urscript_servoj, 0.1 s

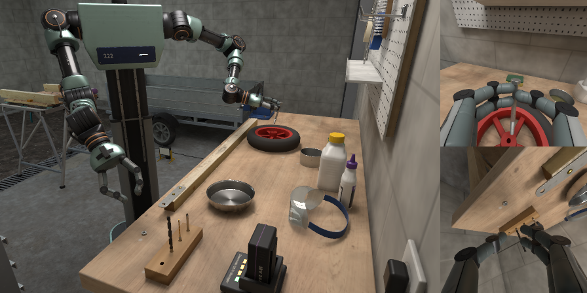R joints 32 -8 66 16 -57 -97, 727 -88 994, 63 36 -69, -20 93 30, 21, tips 0 -20 145, 12 19 146, -12 18 147. L joints -48 68 119 -30 -85 -148, 350 614 1060, 49 84 -24, 87 -50 1, 0, tips 0 11 129, 12 -7 130, -12 -7 130. Torso joints 850. Camera 1409 -112 1390, -86 35 -38, 38 93 0
servoj([0.5509, -0.1352, 1.1506, 0.2790, -0.9909, -1.6937]) # right
rq_move(212) # right
set_thumb([0.000, -0.020, 0.145]) # right
set_index([0.012, 0.019, 0.146]) # right
set_middle([-0.012, 0.018, 0.147]) # right
servoj([-0.8296, 1.1947, 2.0852, -0.5203, -1.4822, -2.5845]) # left
rq_move(254) # left
set_thumb([0.000, 0.011, 0.129]) # left
set_index([0.012, -0.007, 0.130]) # left
set_middle([-0.012, -0.007, 0.130]) # left
set_torso([0.850])

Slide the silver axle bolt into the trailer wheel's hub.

servoj([0.5519, -0.1354, 1.1478, 0.2789, -0.9896, -1.6938]) # right
rq_move(213) # right
set_middle([-0.012, 0.019, 0.147]) # right
servoj([-0.7914, 1.1124, 2.0629, -0.5680, -1.4400, -2.6407]) # left
set_thumb([0.000, -0.003, 0.119]) # left
set_index([0.012, 0.006, 0.121]) # left
set_middle([-0.012, 0.005, 0.122]) # left
